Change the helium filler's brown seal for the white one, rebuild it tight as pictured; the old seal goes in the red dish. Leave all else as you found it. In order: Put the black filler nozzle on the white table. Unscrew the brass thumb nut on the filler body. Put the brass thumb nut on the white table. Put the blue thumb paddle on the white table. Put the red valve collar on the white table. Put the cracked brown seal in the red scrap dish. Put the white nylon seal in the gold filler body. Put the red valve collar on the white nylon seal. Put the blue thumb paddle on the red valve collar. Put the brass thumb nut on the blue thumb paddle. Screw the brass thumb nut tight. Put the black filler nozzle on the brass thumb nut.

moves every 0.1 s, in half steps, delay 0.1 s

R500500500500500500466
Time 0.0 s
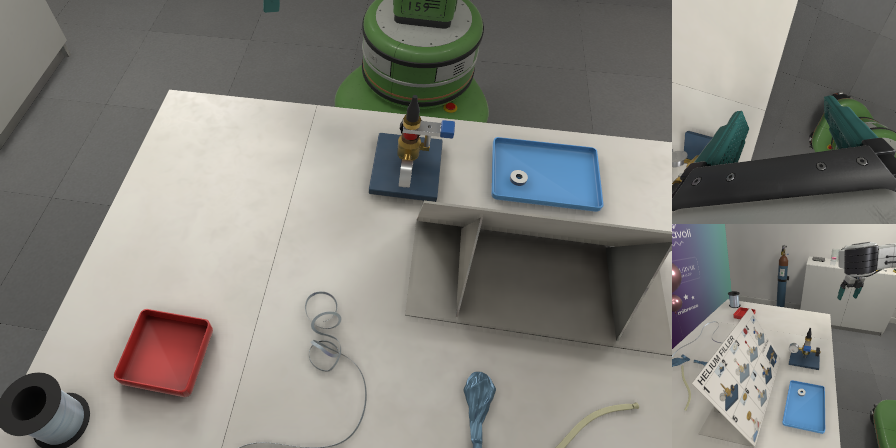C556 R462649478484599497469497595094e547582445

R512502492500494503500
R529504479498486507500
R548504464494478511500
R561504455491470514500
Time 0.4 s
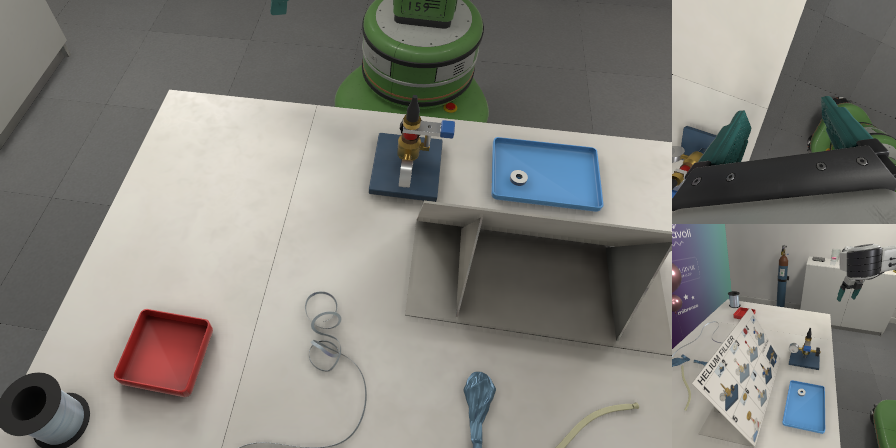C556 R467650475480598495462497593083e552582446

R572504451491466517500
R576502450489466515500
R577500448488466514500
R577498448488466514500
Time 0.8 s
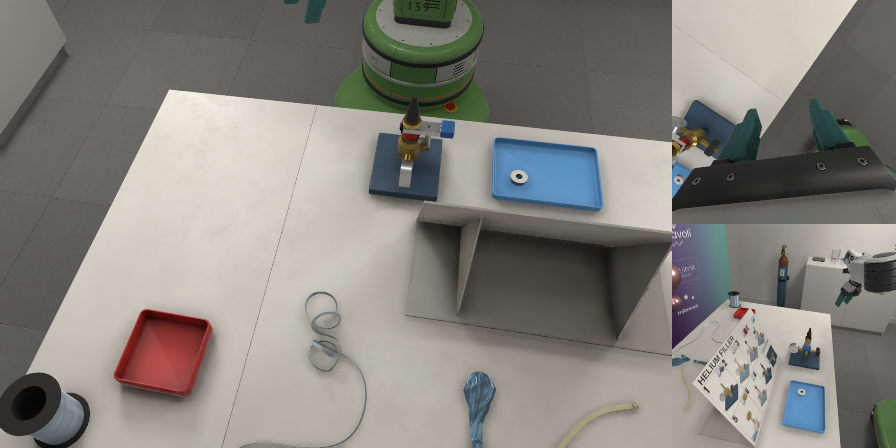C556 R482651465472594482441498581060e575584452

R577498448488466514500
R577498448487468512500
R577500448485466511500
R579502447484466509500e573514568
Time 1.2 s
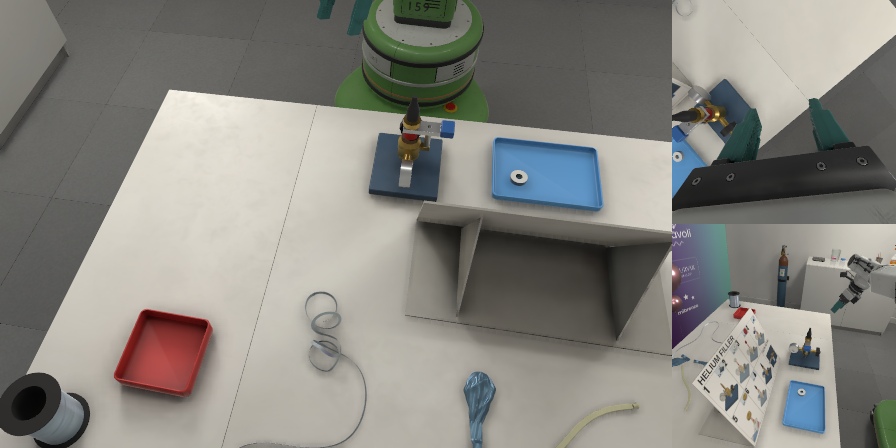C556 R499650453470589466423498564060e596584464

R577504445483466508500
R576508444483466508500
R575514442483466508500
R573520441481466506500e536534562
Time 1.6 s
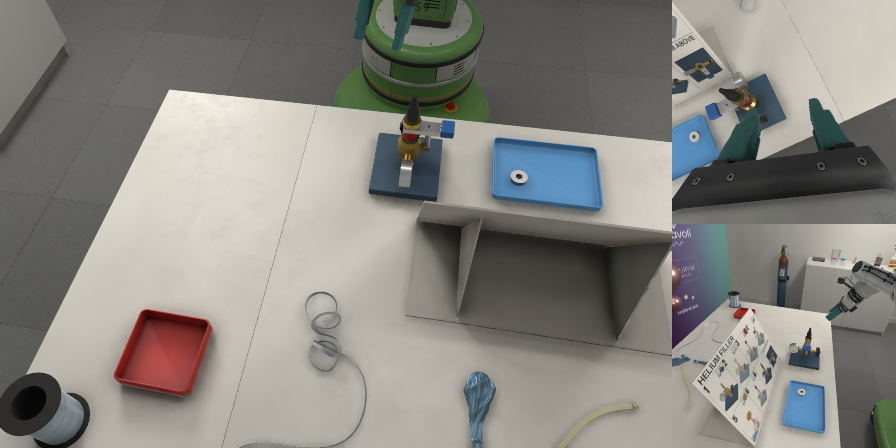C556 R516652441475582448409499542060e610587478

R564530439481466503500e519548550
R552540439481466503500e504558540
R536544448484470504500e490560528
R520538463487478501500e482554516
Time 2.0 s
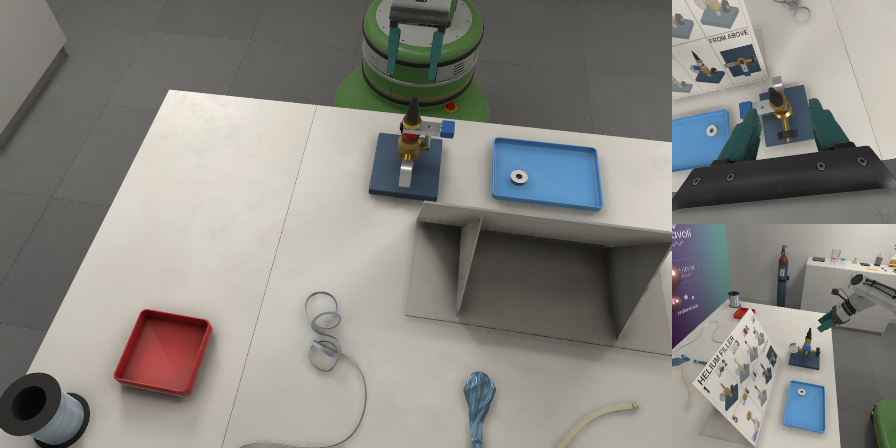C556 R529659428487573433402500518060e615596490

R505526479492486500500
hold
R500502500
hold
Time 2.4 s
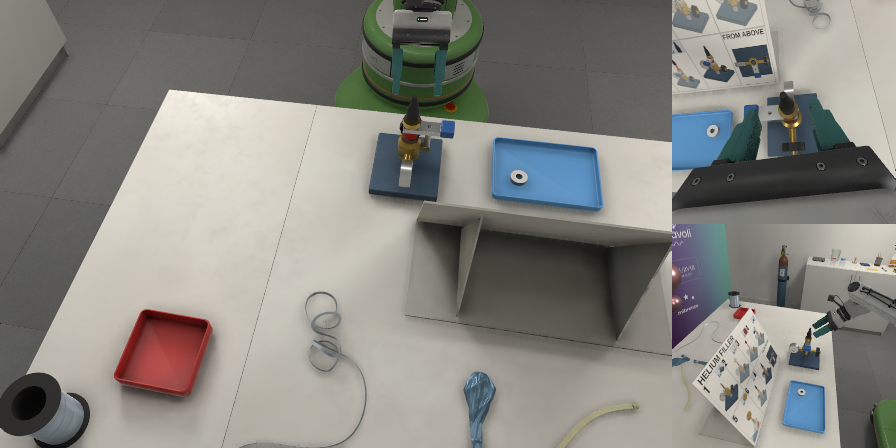C556 R530664424493569428400500510060e612605492

R500500500500500500478
R498500491
R494504476
R492512467
R493520469
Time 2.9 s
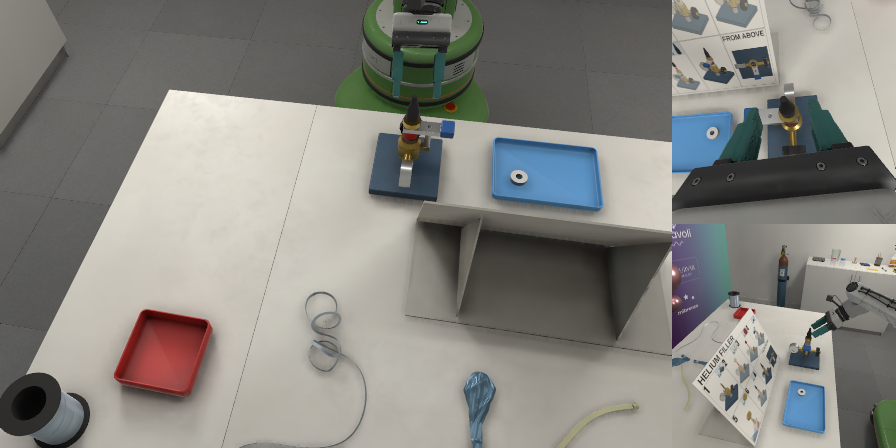C556 R530664422493569428400500510053e611605490

R494522478
R498522491
R499514499
R500506500
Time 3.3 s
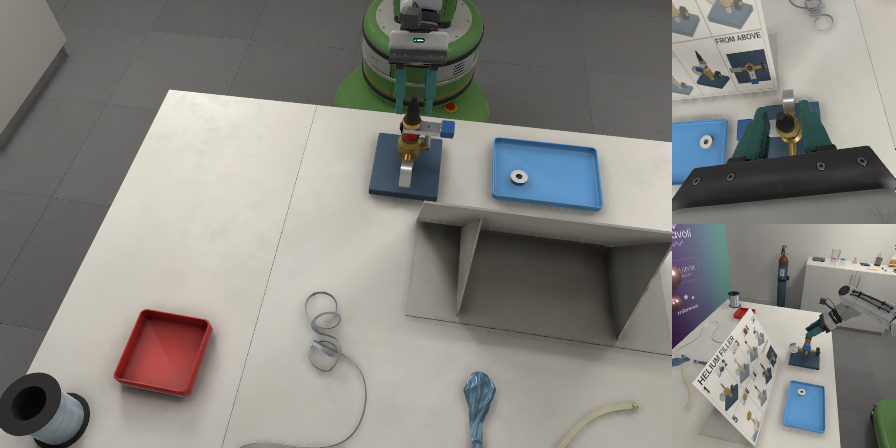C556 R529669417493569428400500510038e608606488

hold
R501500501500500500462
hold
hold
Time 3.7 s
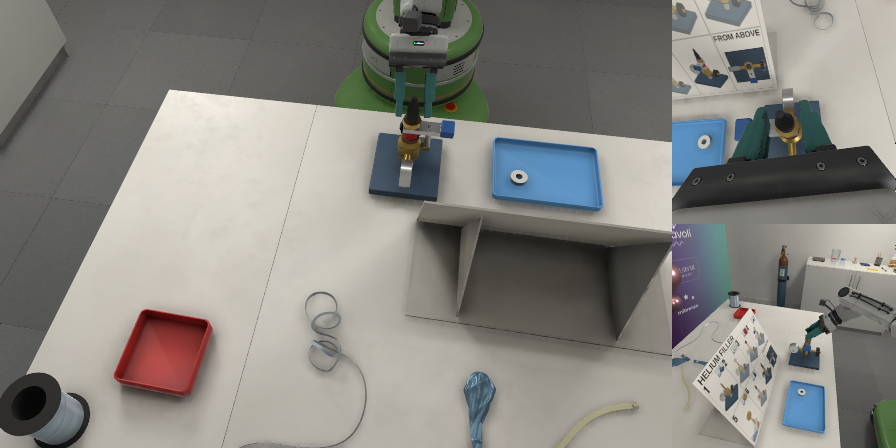C556 R529670417493569428400500510038e608607488

hold
hold
hold
hold
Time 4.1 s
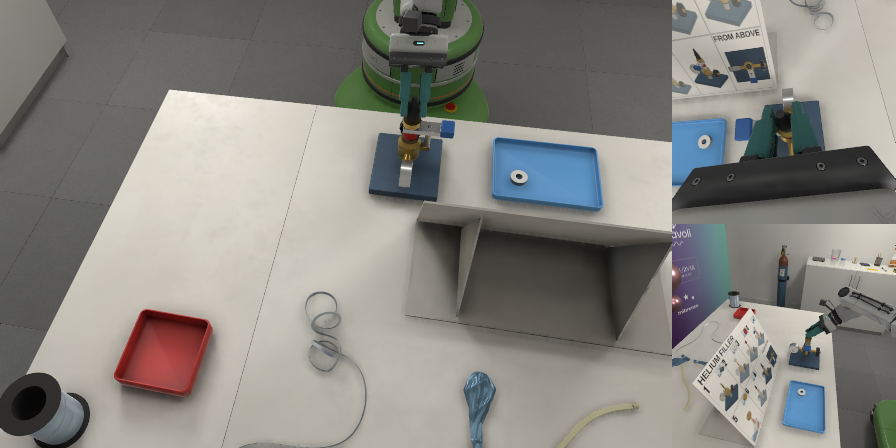C556 R529670417493569428400500510021e608607488

hold
R500492500
R500482500
R500466500
R500452500e509482498
R504448504e511480500
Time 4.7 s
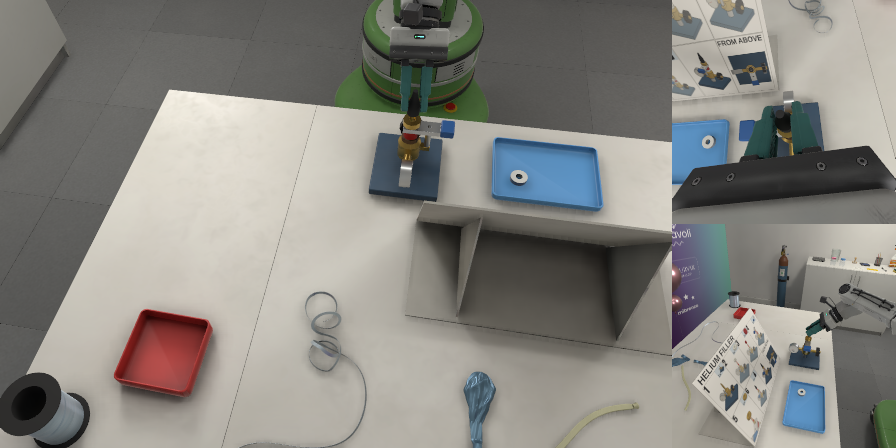C556 R529665417493569428400500510021e609605487

R512452508
R530478518500498500500
R548512529
R561542537500498500500
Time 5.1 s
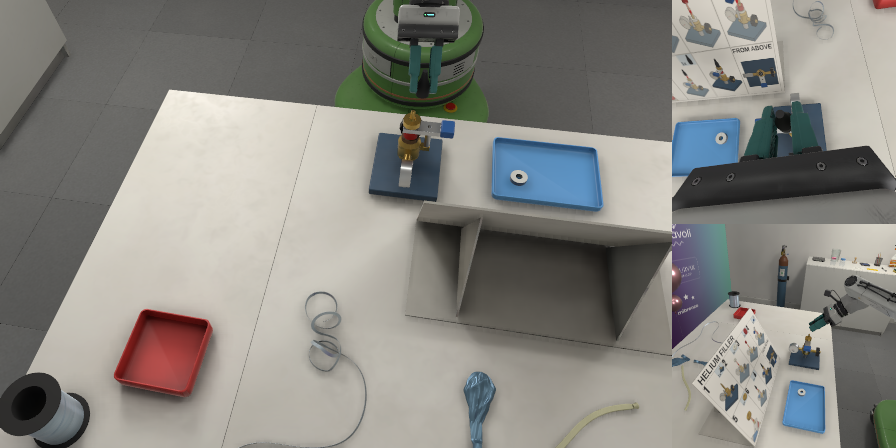C556 R533659420494569428400500509021e613600489

R563560540500496500500
R562572541e525518572
R559576538500496500500e518522570
R557580535e511522563
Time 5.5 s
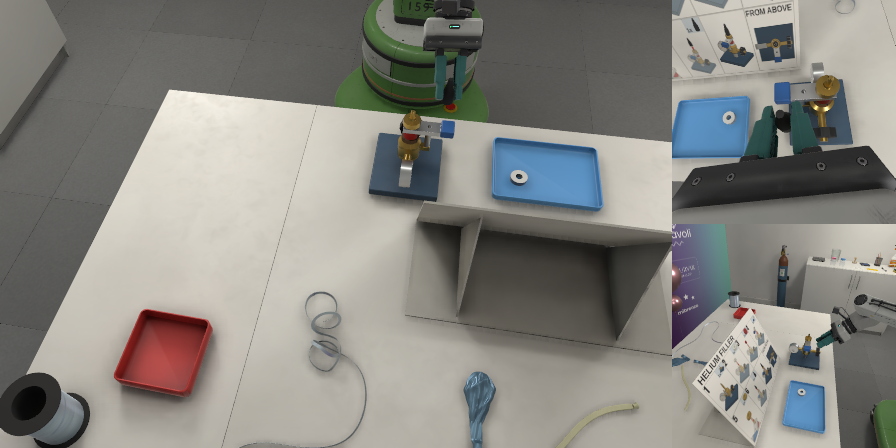C556 R547672428495569428400500507021e620602504

R552584531500496500500e505524555
R545588529e498530548
R537584526501496499500e493532539
R526570517e489530526
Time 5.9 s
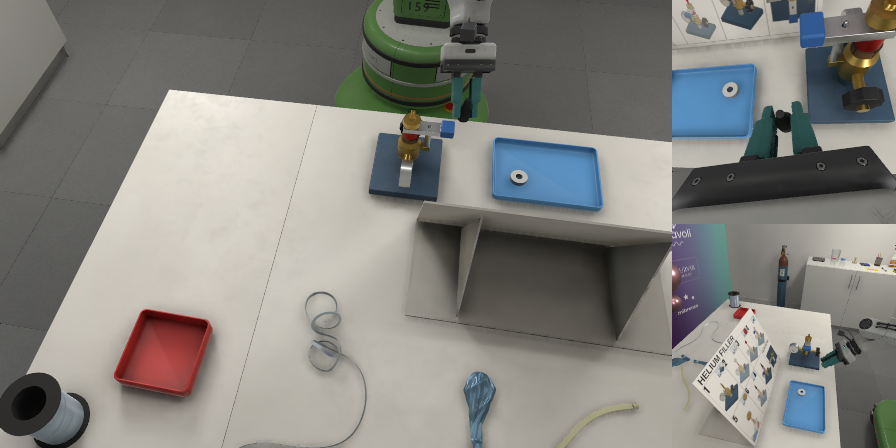C556 R557691435497569428400500504021e621607516

R514552509
R504528504
R501508501
hold
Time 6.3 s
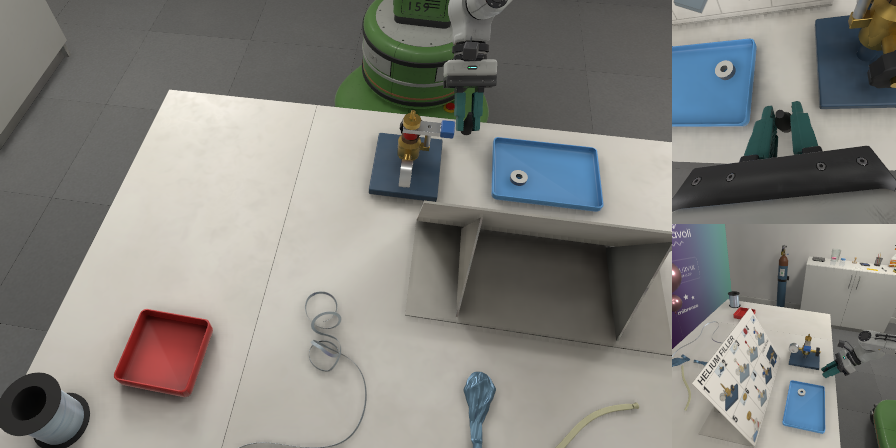C556 R560700437498570428400501503021e618613520

hold
hold
R500512500
R500526500
R499528501
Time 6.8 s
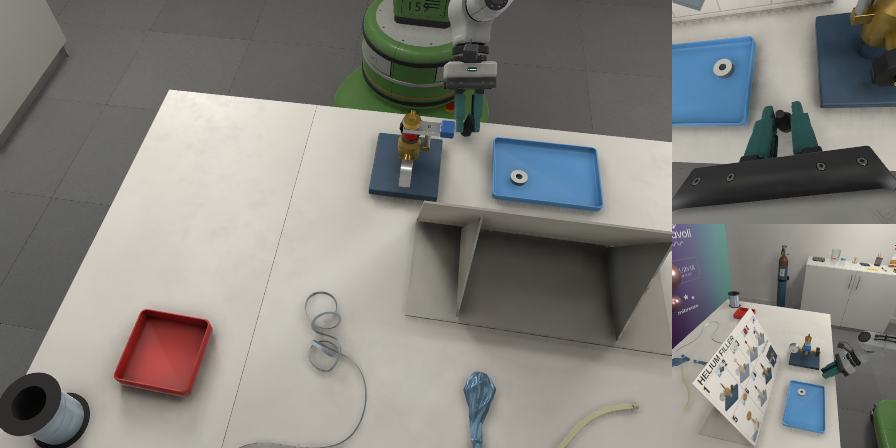C556 R560702436498570428400501503021e618613520

R501518501499500501517
R501508501
hold
hold
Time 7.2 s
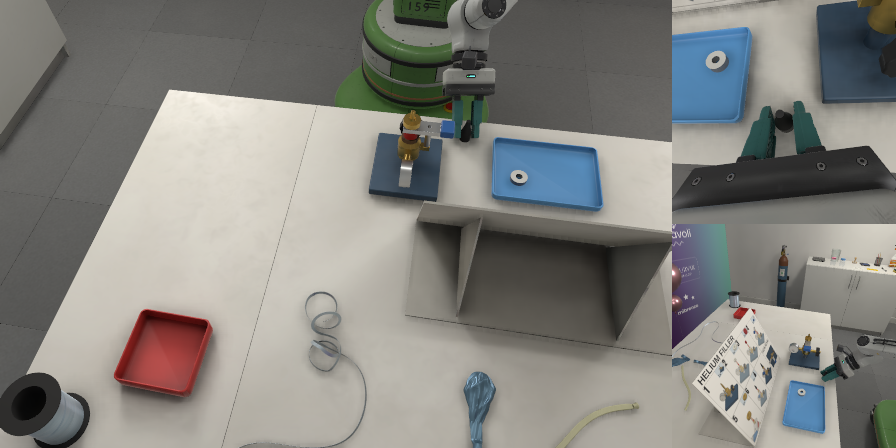C556 R560705437498569428400500503030e617615520

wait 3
R500500500
hold
hold
R501482518500500500506
R500462538503498500500
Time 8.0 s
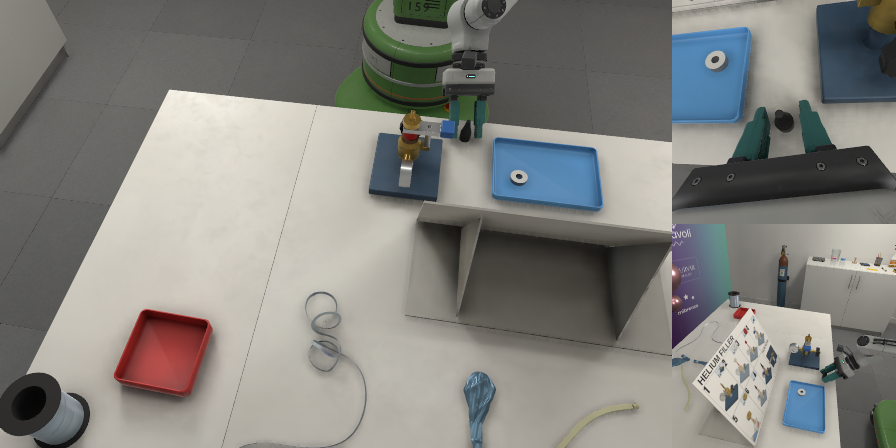C556 R560705437498569428400500503038e617616520

R498442551513496499500e529458511
R491428549524494500500e530446486
R479418530530490500500
R464414508534490499500
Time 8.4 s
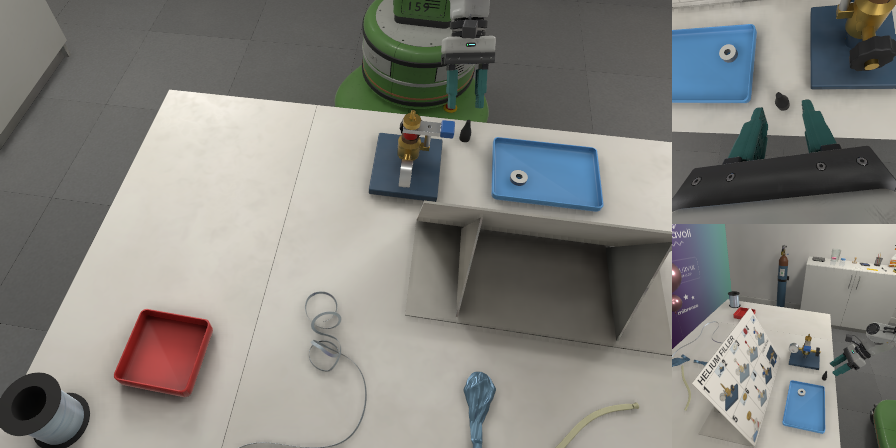C556 R559692447500577437400500499044e622607522

R454416482535490500500
R448422464537490502500e472468390
R444430451535490503500e458476389
R440438444535490503500e448480390
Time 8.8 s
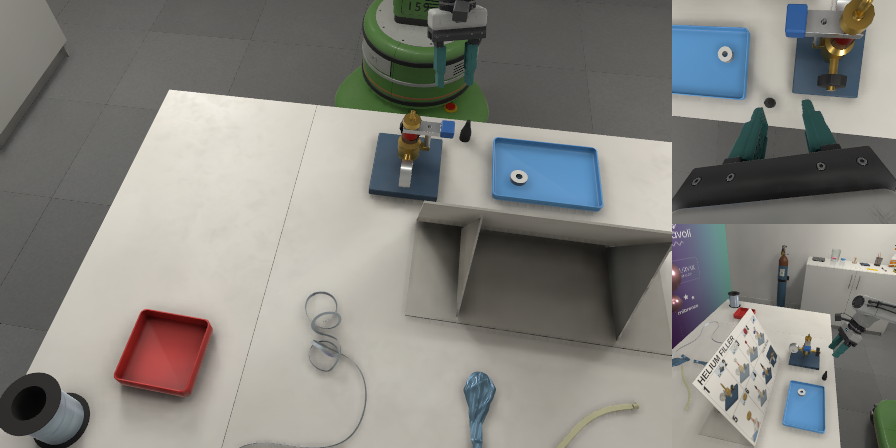C556 R549674442504591459400501492044e621598502

R439448436535490503500e441482394
R438456432534490504500
R439472431532490506500
R443490432531490507500
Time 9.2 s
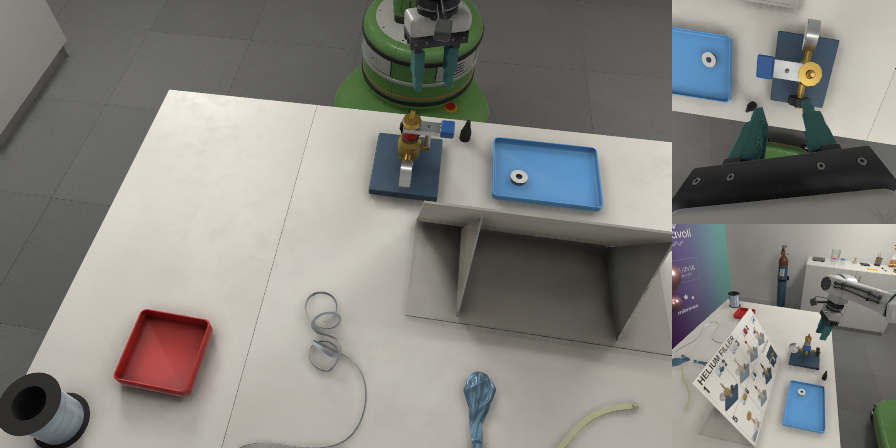C556 R536664429503599484401501484044e608594479

R461512452524492505500
R480526475514494503500
R493520493507498502500
R499508499
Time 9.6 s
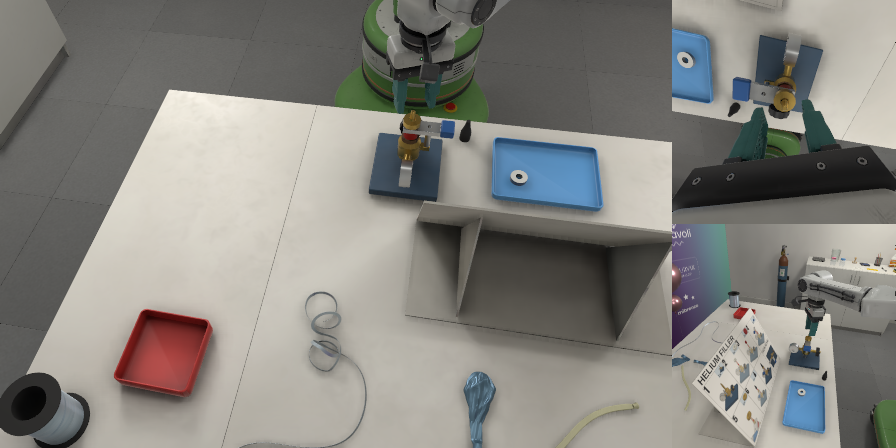C556 R529667420500600500402500479044e595596468

hold
hold
R500520500
R500540500
R500542500
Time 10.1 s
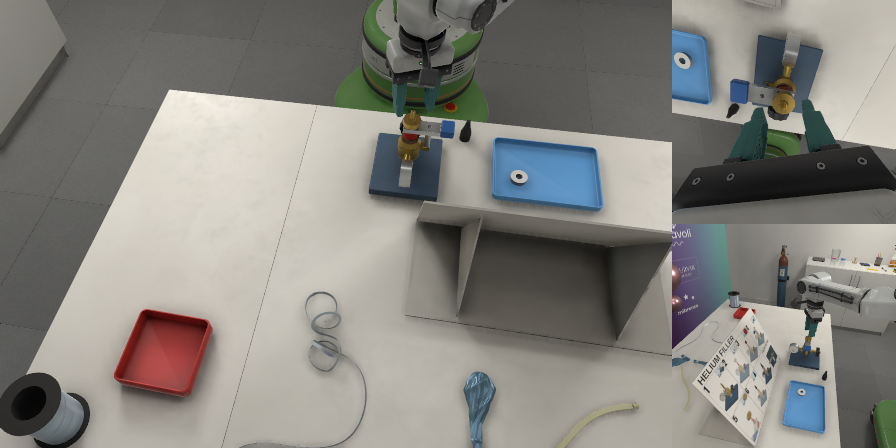C556 R529669420500600500402500480044e594597468

R500532500
R500518500
hold
hold
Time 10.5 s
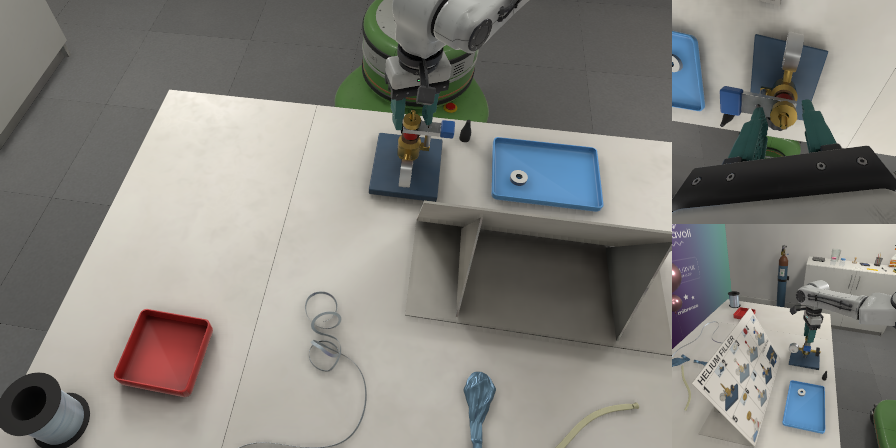C556 R529676420501600500402501480044e593601469

R500500500500500500460
R500500500500500500460
R499498501500500500460
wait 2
R500500500500500500465
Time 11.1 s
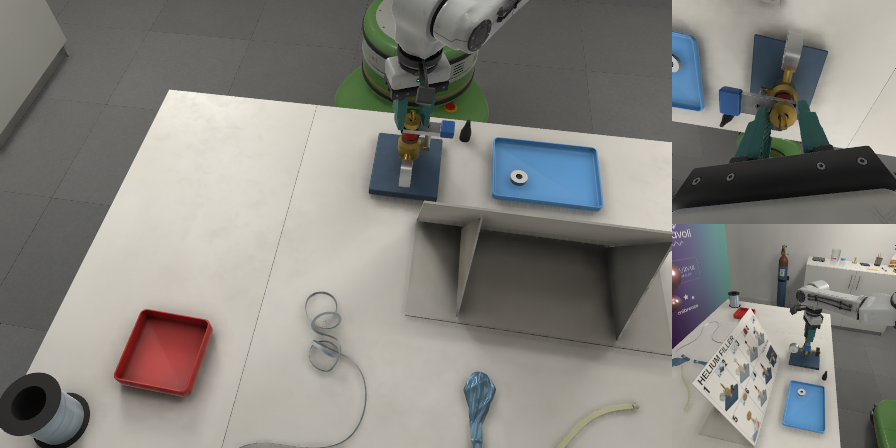C556 R529676420501600500402501480031e593601469

hold
hold
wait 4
R500500500499456501500
R500500500499414501500e498520510
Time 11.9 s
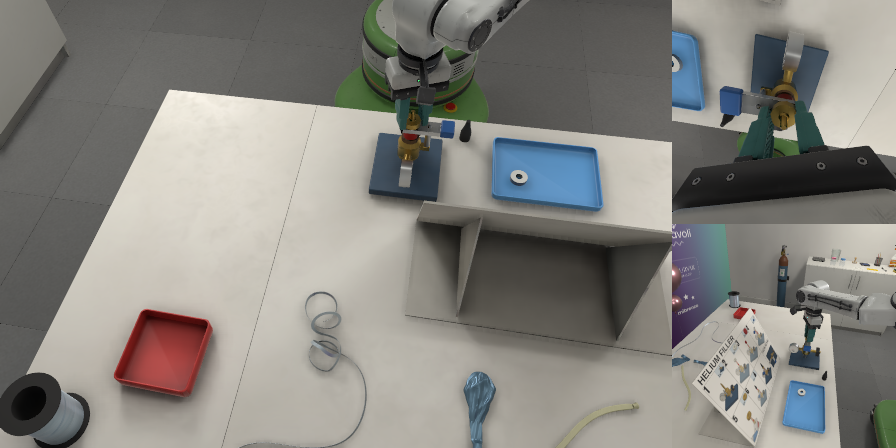C556 R529676420501600500403501476029e593601469

R500500500500398500500
R499500499500396500500
R499500499499394501500
R500500500499394501500
